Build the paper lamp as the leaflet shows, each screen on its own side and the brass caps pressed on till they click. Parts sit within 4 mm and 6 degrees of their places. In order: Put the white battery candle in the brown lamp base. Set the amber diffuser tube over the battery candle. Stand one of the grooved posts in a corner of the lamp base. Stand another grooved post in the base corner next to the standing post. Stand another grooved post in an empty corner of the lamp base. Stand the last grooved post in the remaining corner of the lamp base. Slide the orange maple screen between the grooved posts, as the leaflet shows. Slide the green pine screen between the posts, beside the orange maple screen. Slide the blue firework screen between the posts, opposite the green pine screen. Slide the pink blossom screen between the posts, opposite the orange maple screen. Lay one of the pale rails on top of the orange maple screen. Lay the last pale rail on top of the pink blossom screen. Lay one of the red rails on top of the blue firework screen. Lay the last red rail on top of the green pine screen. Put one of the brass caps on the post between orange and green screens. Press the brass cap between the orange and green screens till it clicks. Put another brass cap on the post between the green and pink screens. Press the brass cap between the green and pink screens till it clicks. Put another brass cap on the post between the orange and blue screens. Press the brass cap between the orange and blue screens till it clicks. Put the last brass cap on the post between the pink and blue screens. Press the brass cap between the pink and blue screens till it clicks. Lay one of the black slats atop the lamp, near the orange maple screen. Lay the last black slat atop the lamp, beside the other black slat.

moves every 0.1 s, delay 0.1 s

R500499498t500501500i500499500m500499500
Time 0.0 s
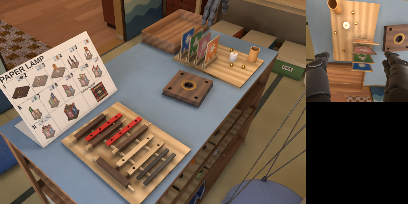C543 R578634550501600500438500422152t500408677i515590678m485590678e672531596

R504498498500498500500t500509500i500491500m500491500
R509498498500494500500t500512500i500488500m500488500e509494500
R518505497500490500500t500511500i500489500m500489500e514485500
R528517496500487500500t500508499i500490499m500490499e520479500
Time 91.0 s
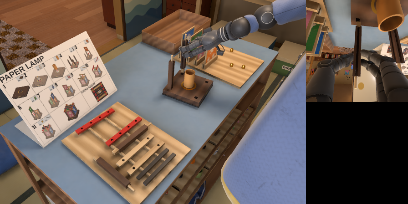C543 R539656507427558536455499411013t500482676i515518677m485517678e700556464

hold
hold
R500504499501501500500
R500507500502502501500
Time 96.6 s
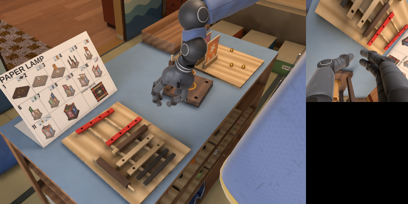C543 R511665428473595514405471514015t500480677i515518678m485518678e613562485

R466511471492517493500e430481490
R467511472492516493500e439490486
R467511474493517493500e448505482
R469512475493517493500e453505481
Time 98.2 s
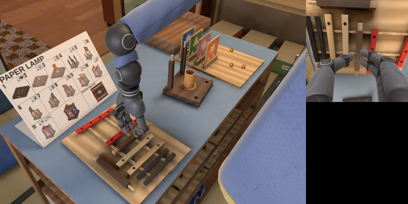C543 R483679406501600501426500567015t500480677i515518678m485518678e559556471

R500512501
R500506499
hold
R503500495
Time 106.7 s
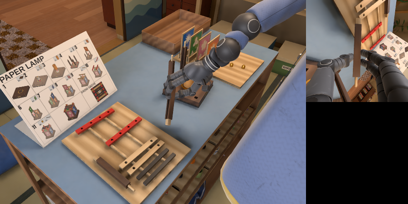C543 R522661438437577509424440474013t500481676i515517678m485517678e669555479

R520493515517492505500
R520494515517492504500
R521495515517492504500
R520495515518493504500
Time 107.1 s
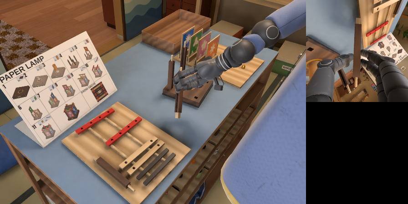C543 R530659445430570518432445452013t500481676i515517678m485517678e685555473

R520495515518493503500
R519496514518493503500
R518496514518493503500e522498486
R518497514518494502500
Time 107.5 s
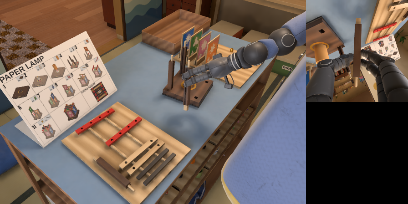C543 R539657452425561526441457432013t500481676i515517678m485517678e697555466

R518497514519495501500
R518499512519495501500
R516500511519496501500
R513501510518497501500t500529486i500476489
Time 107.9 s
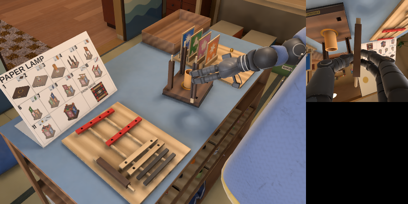C543 R546656458422552534448476418013t500481676i515517678m485517678e704555461

R510502507516497501500
R507503504513497500500
R504503501509499500500
R501501499505500501500
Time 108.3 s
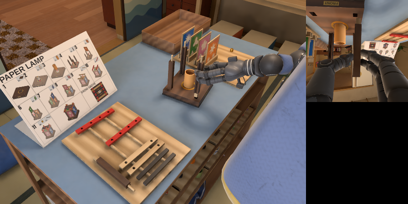C543 R551657462419543541453496412013t500481676i515517678m485517678e706558458

hold
hold
hold
hold
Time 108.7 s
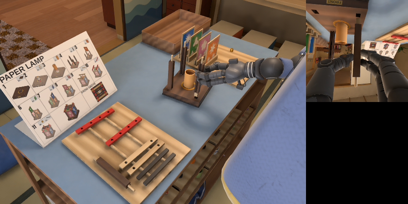C543 R552657462419541542453499412013t500481676i515517678m485517678e705560458

R499503500500500499500
R499508500e497500503
R499508500500500499500e495501503
R499507499
R499508498
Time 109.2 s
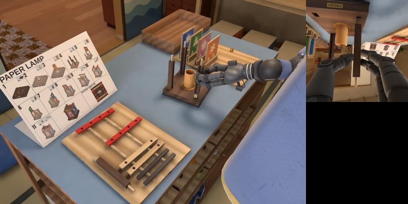C543 R551660463419541542453499412013t500481676i515517678m485517678e704561459

R500510498
R500510499
R500509499
R499505499
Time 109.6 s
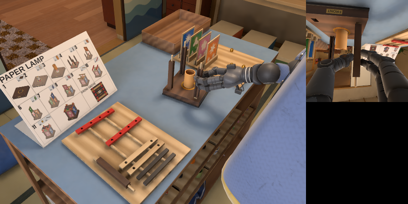C543 R551665463420542542453499412013t500481676i515517678m485517678e702563460

hold
R500501498
hold
hold
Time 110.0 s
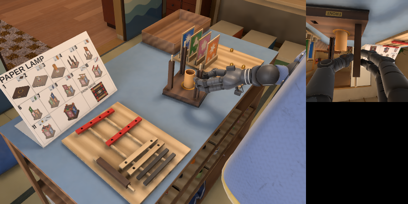C543 R551666463419542542453499412013t500481676i515517678m485517678e701564460

hold
Rt500515494i500487495m500488495
Rt500499500i500499500m500499500
Rt500499500i500501500m500501500
Rt500498500i500503500m500503500
Rt500497500i500504500m500504500
Rt500494500i500507500m500507500
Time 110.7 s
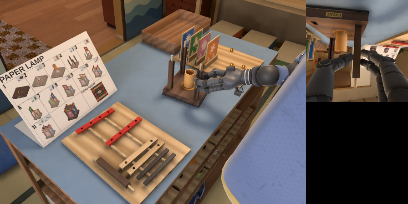C543 R551666463420542542453499412018t500479676i515519678m485519678e701564460

Rt500494500
Rt500497500
Rt500499500
hold
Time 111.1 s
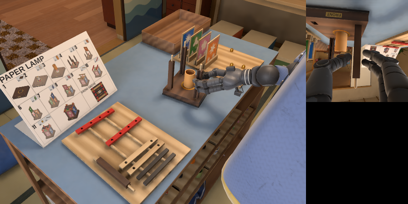C543 R551666463420542542453499412030t500473676i515526678m485526678e701564460

R500498499500498500500t500495500i500505500m500505500
R500497500500495500500
R500496501500490500500
R500497501501486500500
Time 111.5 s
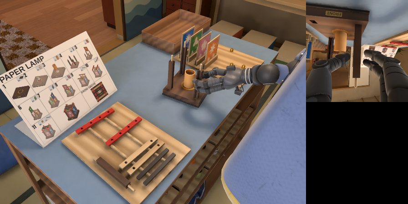C543 R551666463418542538458499409038t500469676i515530678m485530678e702563460

R501497501501482500500
R501497501501479501500e508477501
R502498502500477501500
R501498502500476500500
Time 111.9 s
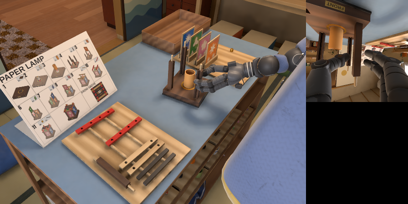C543 R551665463410540516483501402040t500468676i515531678m485531678e706555459

R500497503500476500500
R500497503500476500500
R500498502500476500500
R499498502500476500500e479494516
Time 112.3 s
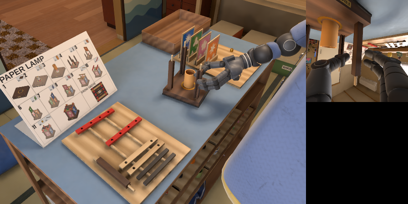C543 R552665464409539486516501401041t500468676i515531678m485531678e705549462

R498498502500476500500
R498498503500476500500
R498499502500476499500
R497499501500476499500
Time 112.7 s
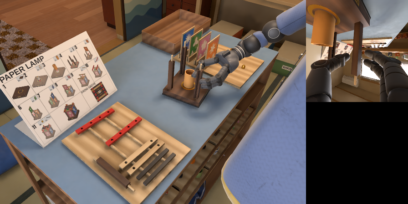C543 R552665465419539456548501412041t500468676i515531678m485531678e696547468

R496498501500476499500t500504500i500495500m500495500e450490527
R497499501500476499500e446489526
R496498501500478499500t500504500e447493523
R497499499500480499500i500497499m500498499e450496519
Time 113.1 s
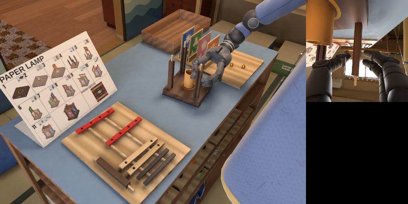C543 R551665466438539432574501432033t500471676i515527678m485527678e678543478

R497499499500484499500t500508498i500493498m500494498
R498498499500488499500t500501500i500498500m500498500
R499498498500492499500t500505499i500496499m500496500
Rt500497501i500503501m500503501
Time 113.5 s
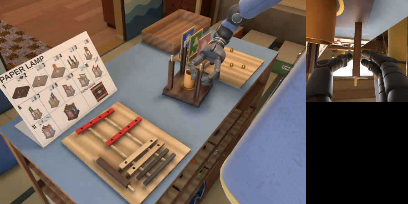C543 R551665466453539421586500448025t500476675i515523677m485523677e661541484

Rt500503501i500496501m500496501
Ri500497501
Ri500495500
R499499499t500505500i500494500m500494500
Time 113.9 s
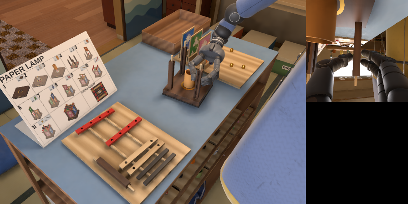C543 R551665466454539420587499450019t500478677i515520678m485520678e658540485

Rt500505500i500494500m500494500
Rt500500499i500499500m500494500
Rt500511495i500491496m500491496
Rt500523489i500483492m500483492
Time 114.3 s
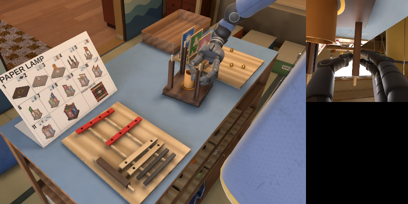C543 R551665466454539420587499450017t500478677i515518679m485517679e658540485

Rt500532484i500476489m500478489
hold
R500493498t500530485m500477489
R500484498
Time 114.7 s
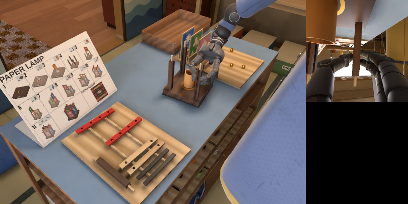C543 R551665466454539420587499450013t500481676i515516678m485516678e658540485

R500477499
R500476499
R500482498
R499490498
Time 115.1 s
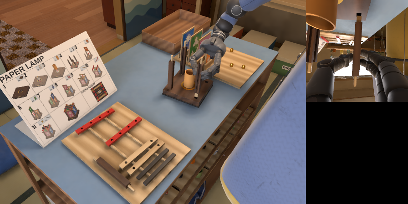C543 R551656466454540420587500450013t500481676i515516678m485516678e662536485

hold
hold
hold
hold
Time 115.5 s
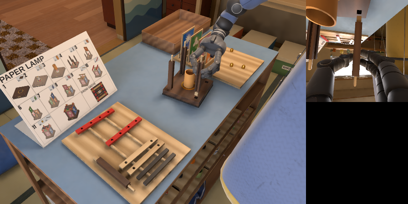C543 R551655466454539420587499450013t500481676i515516678m485516678e662534485

R500498498501503500500
R501498498502507499500
R502498498503512497500
R502498497503515496500
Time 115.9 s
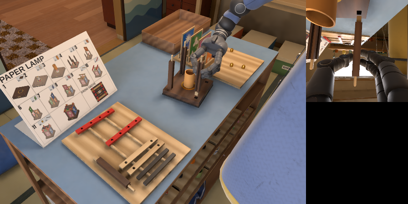C543 R551655465450541424583499444013t500481676i515516678m485516678e667535483

R501497497503517497500
R501498497503518497500
R501498497503519497500
R501498497503519497500
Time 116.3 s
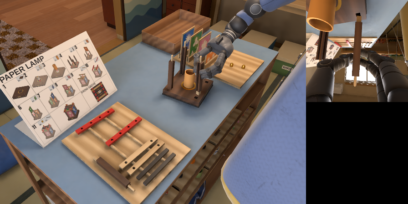C543 R551655465435547440567498426013t500481676i515516678m485516678e683537477

R501498497503519498500
R501498496502519498500
R501498496502519499500
R501499496502519500500
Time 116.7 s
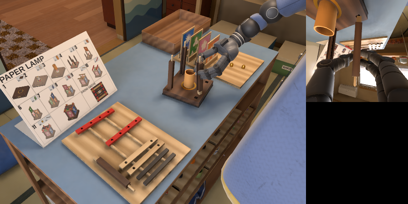C543 R551655465424552461545498411013t500481676i515516678m485516678e697539469

R500499496502519500500
R500499495501520500500
R500499495501520501500
R500499496502519502500
